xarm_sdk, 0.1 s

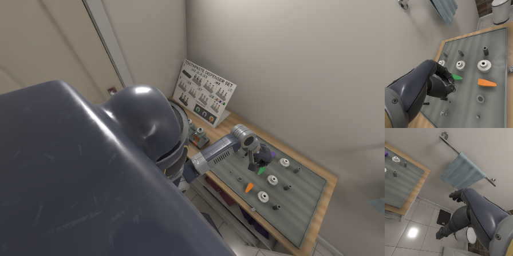R 411 -361 335, 0 0 -100, 100 9 0, 96, tips 15 -12 123, 21 106 124, 4 106 125, -13 107 122, -28 104 102. L 462 125 133, 2 -2 -100, -82 58 -2, 4, tips 15 -37 124, 23 -55 125, 6 -55 125, -10 -42 58, -22 -41 52. Base. Head 58 53. Camera 72 61 766, 31 50 -80, 85 -53 0
right.set_servo_cartesian([411.5, -361.1, 334.6, -180.0, -0.1, 95.0])
right.set_gripper_position(850)
right.move_thumb(15.0, -12.0, 123.1)
right.move_index(21.1, 105.7, 124.2)
right.move_middle(4.0, 106.2, 125.3)
right.move_ring(-12.5, 106.7, 121.6)
right.move_little(-28.1, 104.4, 102.2)
left.set_servo_cartesian([461.7, 124.7, 133.0, -178.7, -0.3, -125.2])
left.set_gripper_position(33)
left.move_thumb(15.2, -36.5, 124.4)
left.move_index(23.5, -55.1, 124.9)
left.move_middle(5.6, -55.3, 124.8)
left.move_ring(-10.4, -41.6, 57.8)
left.move_little(-21.6, -41.1, 52.4)
base.move(0.0, 0.0, 0.0)
head.move(57.9, 53.5)

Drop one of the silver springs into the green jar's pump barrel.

right.set_servo_cartesian([411.2, -361.1, 334.7, -180.0, 0.1, 95.0])
left.set_servo_cartesian([445.7, 185.8, 144.2, -179.1, -0.3, -119.5])
left.set_gripper_position(0)
left.move_thumb(16.2, -42.8, 122.7)
left.move_index(22.7, -51.4, 123.6)
left.move_middle(6.0, -52.7, 123.5)
left.move_ring(-10.6, -41.8, 57.6)
left.move_little(-21.1, -40.7, 52.7)
base.move(0.0, 0.1, 0.0)
head.move(57.8, 53.4)
